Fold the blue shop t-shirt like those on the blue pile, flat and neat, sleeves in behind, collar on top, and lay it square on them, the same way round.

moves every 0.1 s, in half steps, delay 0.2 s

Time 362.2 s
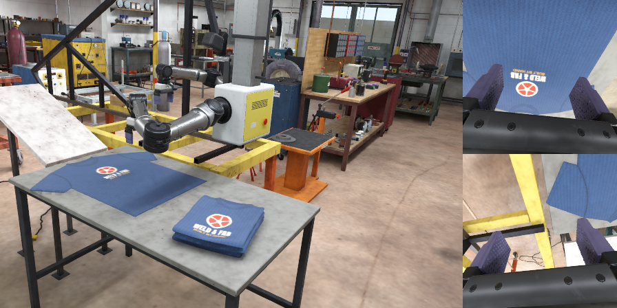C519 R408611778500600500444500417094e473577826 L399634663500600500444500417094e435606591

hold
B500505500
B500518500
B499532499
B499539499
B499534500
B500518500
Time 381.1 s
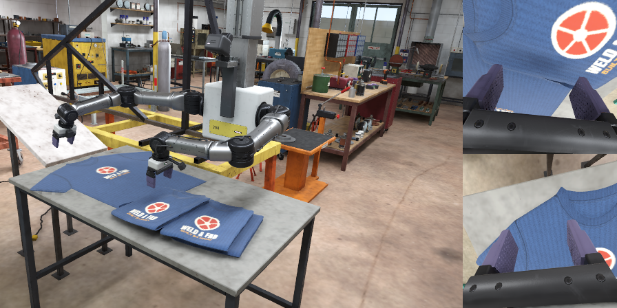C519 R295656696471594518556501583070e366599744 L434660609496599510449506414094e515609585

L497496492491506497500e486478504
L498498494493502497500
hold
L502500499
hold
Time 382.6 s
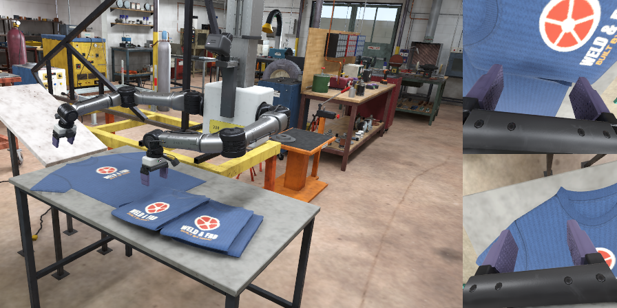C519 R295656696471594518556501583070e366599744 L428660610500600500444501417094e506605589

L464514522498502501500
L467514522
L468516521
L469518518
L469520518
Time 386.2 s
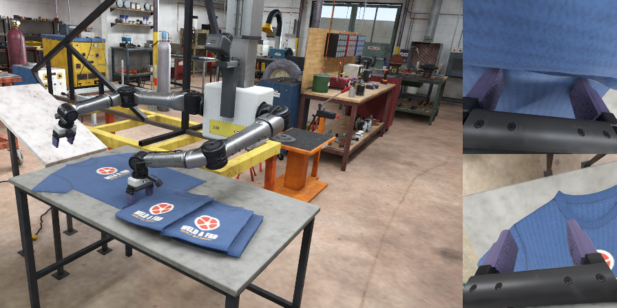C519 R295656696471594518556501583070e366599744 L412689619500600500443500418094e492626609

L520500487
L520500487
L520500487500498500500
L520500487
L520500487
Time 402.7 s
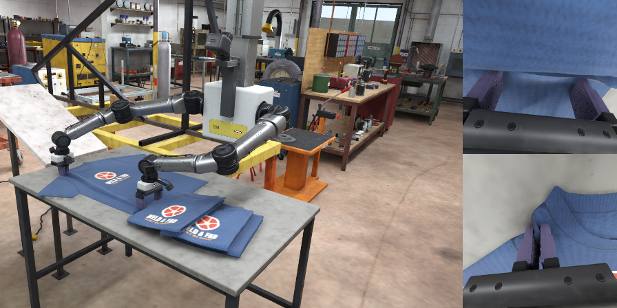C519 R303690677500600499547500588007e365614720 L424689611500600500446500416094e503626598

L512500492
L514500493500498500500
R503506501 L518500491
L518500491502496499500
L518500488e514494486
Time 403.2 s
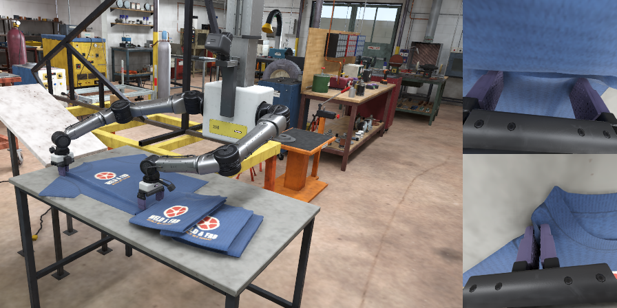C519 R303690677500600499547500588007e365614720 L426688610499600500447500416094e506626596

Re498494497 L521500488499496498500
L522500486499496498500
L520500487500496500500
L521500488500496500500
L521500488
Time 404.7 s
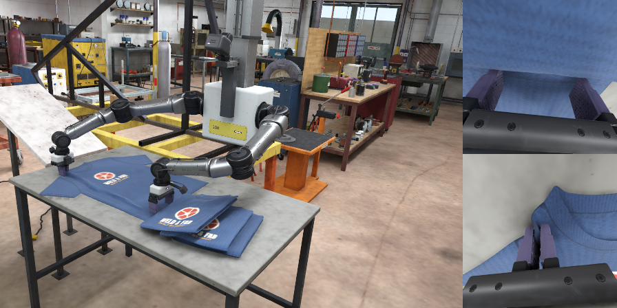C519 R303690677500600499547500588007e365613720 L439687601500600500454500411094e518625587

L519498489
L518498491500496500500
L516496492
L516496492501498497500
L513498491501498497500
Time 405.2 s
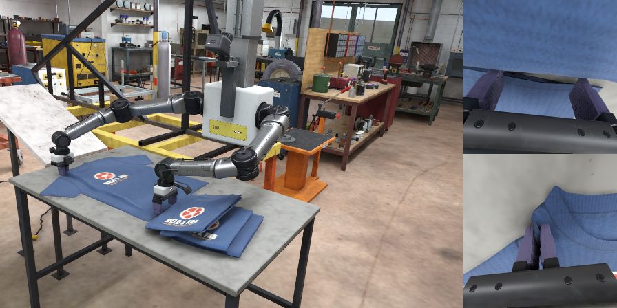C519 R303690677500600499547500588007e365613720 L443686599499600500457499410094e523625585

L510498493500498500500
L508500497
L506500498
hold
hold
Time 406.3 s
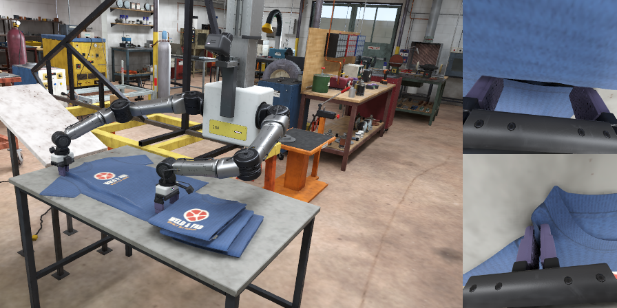C519 R303690677500600499547500588007e365613720 L444685598500600500458500409094e524624584

hold
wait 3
L503500501
L506500498500498500500
L507500496
L510500493500498500500
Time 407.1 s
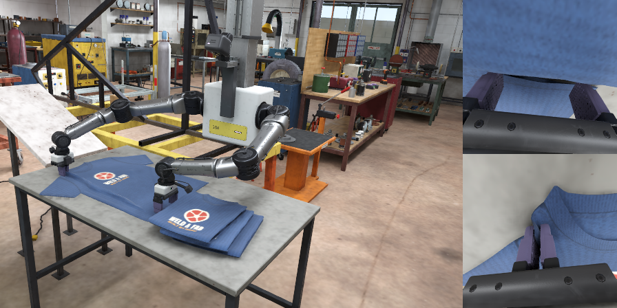C519 R303690677500600499547500588007e365613720 L444685598500600500458500409094e523624584

L510500493e510492493
L513502491500498500500
L515502490502496499500
L518502491
L516500492500498500500
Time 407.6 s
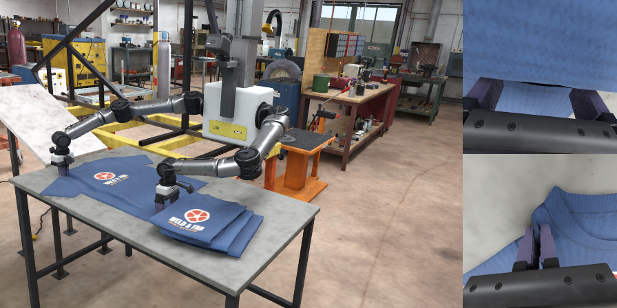C519 R303690677500600499547500588007e365613720 L446685596500600500460500408094e526623583

L516500492500496500500
L517502489
L517502489500496500500
L517500489
L518500491500498500500
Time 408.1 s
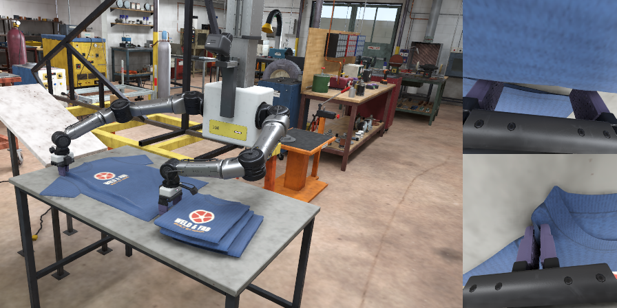C519 R303690677500600499547500588007e365613720 L450685594500600500462500407094e530623581

L518500491499496498500
L516500492
L515500490500496500500
L517500489
L518500491500498500500
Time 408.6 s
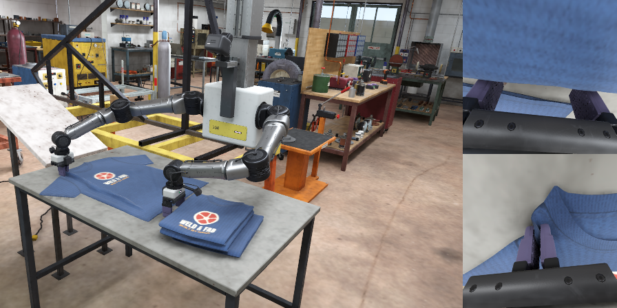C519 R303690677500600499547500588007e365613720 L454685591500600500465500406094e534623580

L516502492
L516502492
L518500491500498500500
L519500489
L518500491
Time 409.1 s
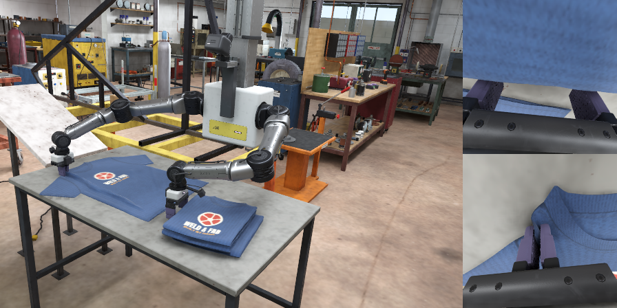C519 R303690677500600499547500588007e365613720 L457685589500600500466500406094e538623579

L518500491
L517500493
L517500493
L518502491500498500500
L518502491
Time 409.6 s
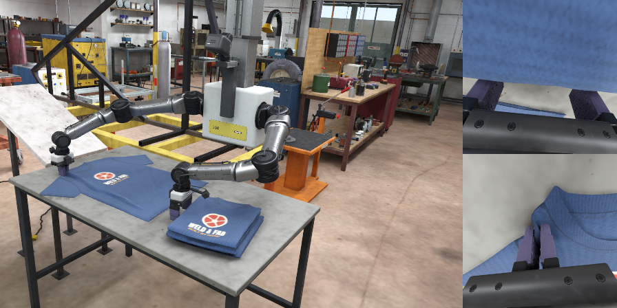C519 R303690677500600499547500588007e365613720 L462685586500600500467500406094e542623578

L516502494
L514500496
L511500495
L511500495
hold
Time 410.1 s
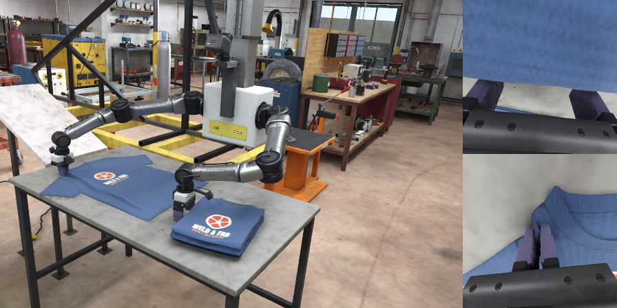C519 R303690677500600499547500588007e365613720 L465685584500600500468500405094e546623577

L504500499
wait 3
L498498501
L493496504e487490499
L487492506500502500496e486492500
L483490507500504500500e479494502
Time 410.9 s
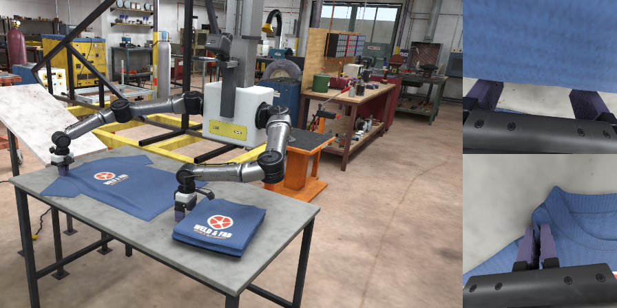C519 R303690677500600499547500588007e365613720 L466685584500600500468500405094e545622577

L478490510502504499493
L473488513500504500500
L469490518500504500494
L467494519500504500500
L464496522500506500496
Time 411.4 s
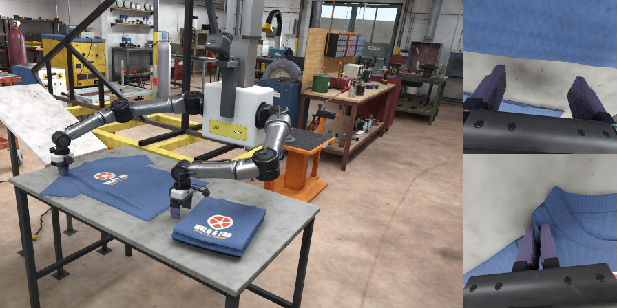C519 R303690677500600500547500588007e365613720 L460682587500600500465500406084e539621578

L458498528500508500500
L450500533500508500496
L445500537500508500500
L445500537500508500496
L452500532500508500500
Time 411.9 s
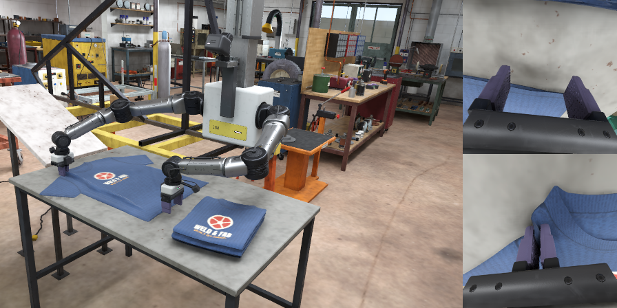C519 R303690677500600500547500588007e365613720 L448681594500600500459500409076e526622582

L460502527500506500500e457496519
L473502518500506500500
L487502509
L496508505
L498514504500502500500
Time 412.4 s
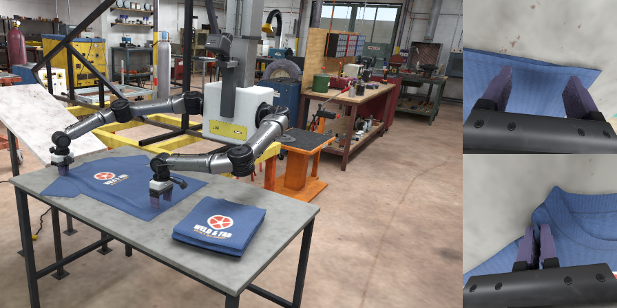C519 R303690677500600500547500588007e365613720 L437681601500600500454500411072e517622587

L498518504
L497522502
L498524501
L499524503
L501522502498502501500
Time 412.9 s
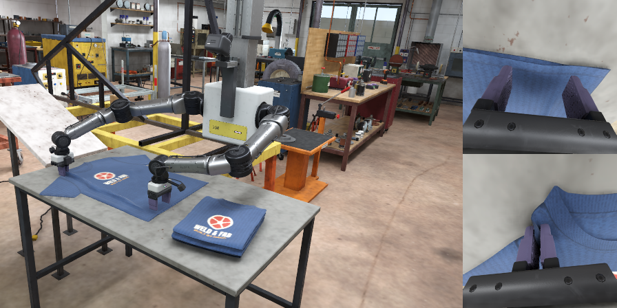C519 R303690677500600499547500588007e365613720 L436686602500600500453501412072e515624588

L501520502
L502514499
L500508500500500500497
hold
hold
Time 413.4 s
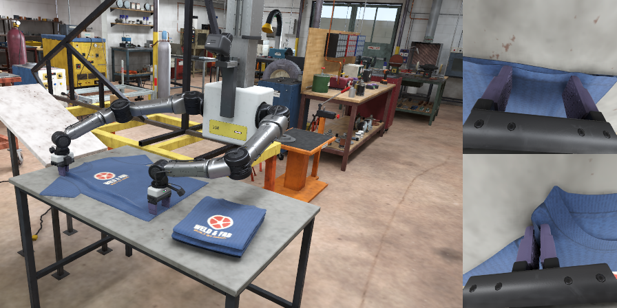C519 R303690677500600499547500588007e365613720 L436690602500600500452500412072e515626589

hold
hold
L503506501
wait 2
L503506501500500500494
hold
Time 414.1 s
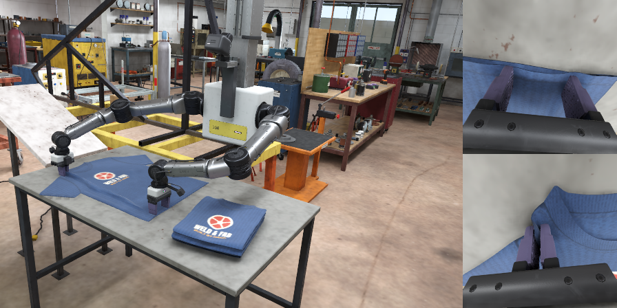C519 R303690677500600500547500588007e365613720 L436690602500600500452500412069e515626589

hold
hold
L503506501500500500494
hold
hold
hold
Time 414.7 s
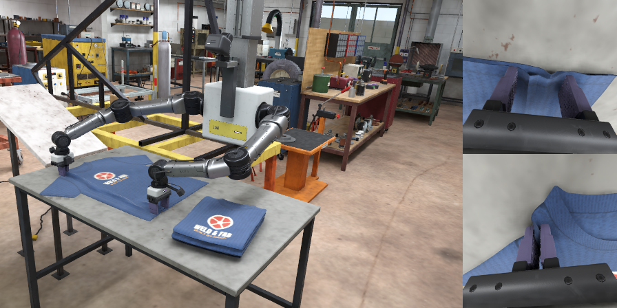C519 R303690677500600500547500588007e365613720 L436690602500600500452500412058e515626589

L503506501500500500494
hold
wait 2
L503506501500500500493
hold
hold
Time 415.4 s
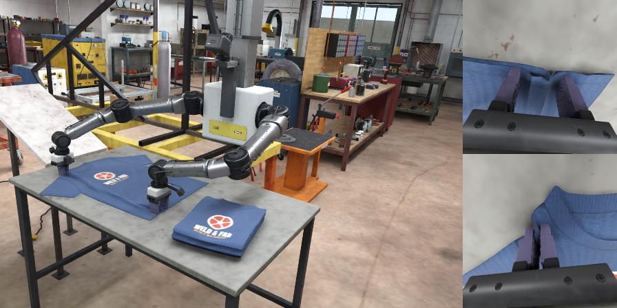C519 R303690677500600500547500588007e365613720 L436690602500600500452500412048e515626589

hold
L503506501500500500494
hold
hold
hold
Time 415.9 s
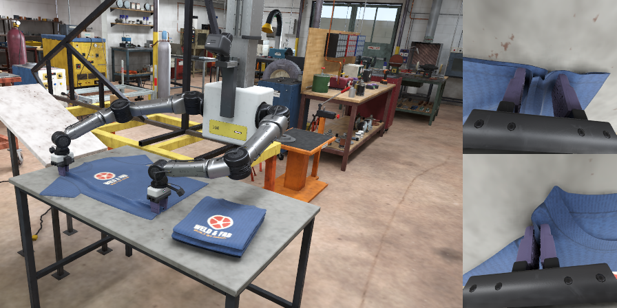C519 R303690677500600500547500588007e365613720 L436690602500600500452500412040e515626589

L503506501500500500494
hold
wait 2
L504506499500500500494
hold
hold
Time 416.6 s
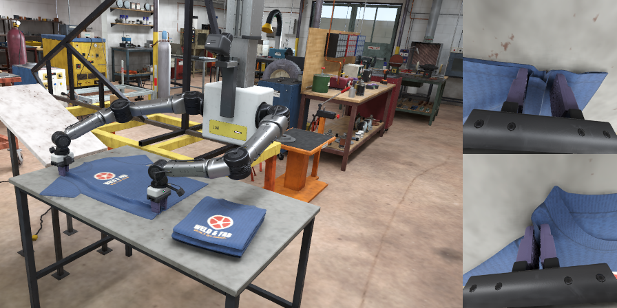C519 R303690677500600500547500588007e365613720 L436690602500600500452500413028e515626589

hold
L503506501500498500493
hold
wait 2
L504506499500500500494
hold
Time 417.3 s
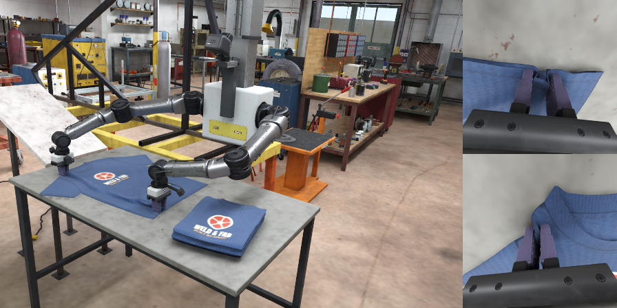C519 R303690677500600500547500588007e365613720 L436690602500600500452500412022e515626589

hold
hold
L503506501500500500494
hold
hold
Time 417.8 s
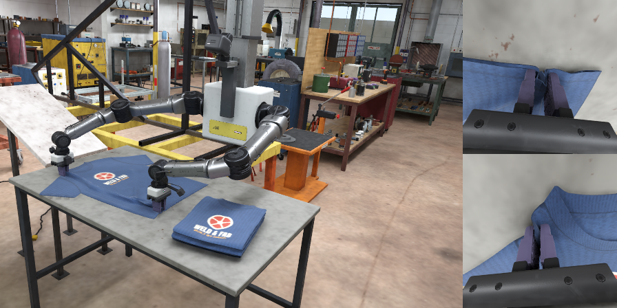C519 R303690677500600500547500588007e365613720 L436690602500600500452500412011e515626589

hold
L503506501500500500496
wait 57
R501502502500502500500 L503504501
R501500502500504500500 L503502501500502500500
R501496502 L504496499
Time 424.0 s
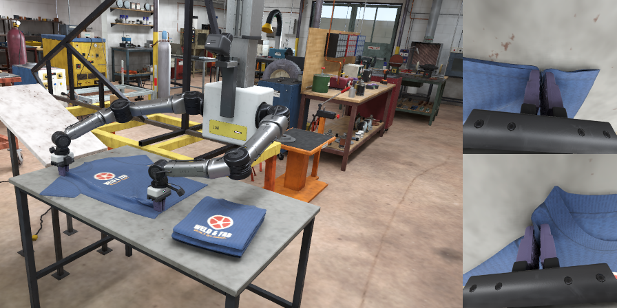C519 R303690677500600500548500588006e365613720 L436690602499600500452500412006e515626589

R501490502 L503492498
R500484500 L502484499
R499478498498500501495 L499478498498500501500
R497474499 L501474497
R498472501497502502500 L501472497497500499500
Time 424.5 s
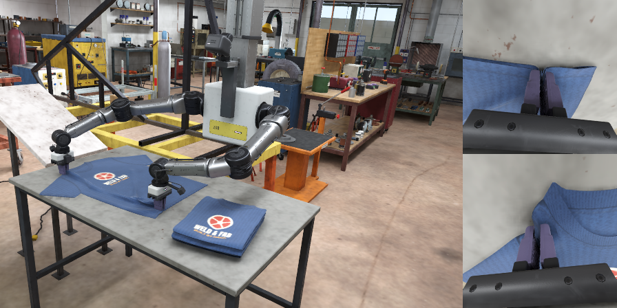C519 R303687677500600499549501587006e364611722 L436687602499600499451499413006e516625588

R498468501497502502500 L501466497496500501500
R498462501497500502500 L499462498
R497458499497500502500 L498458497497502502500e505470489
R496454501494500502500 L497454495495502503500
R494452499492500503500 L494452494493500504500
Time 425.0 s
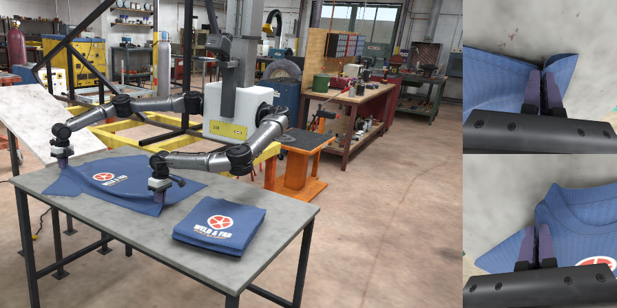C519 R302678677498600496549504587004e364607728 L436678601498600497451496413006e516619586

R493450500493500504500 L492450496492500503500
R493450500492502506500 L492450496491500504500
R493448500491502504500 L491448494491502504500
R493448500489502505500 L488450493492502506500
R492448498490500507500 L486448493490502507500
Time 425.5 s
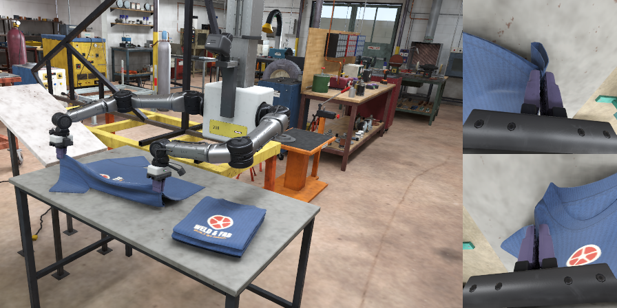C519 R301664677494599489550512586004e364602734 L434664600494599489450488414006e516612585

R490450499490502507500 L486450493488500508500
R490450499487502506500 L486450493487502506500
R488450501487502506500 L484450491487502506500e493460500
R488448501488502508500 L484448491488502508500
R487448499488502508500e503486519 L483448489488502508500
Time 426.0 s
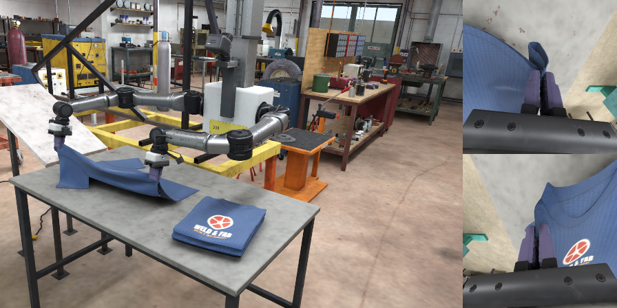C519 R298651677488597480550524583004e365599740 L430651598488597479450476417006e514603584

R489450498487502509500e503486519 L483450489487502506500
R488450501486502507500e503488519 L482448491487502506500
R488448501486502507500e504492517 L482450491488502508500
R487448499487502509500e504492514 L483448489487502509500
R489450498487502509500e503492512 L483450489487502509500
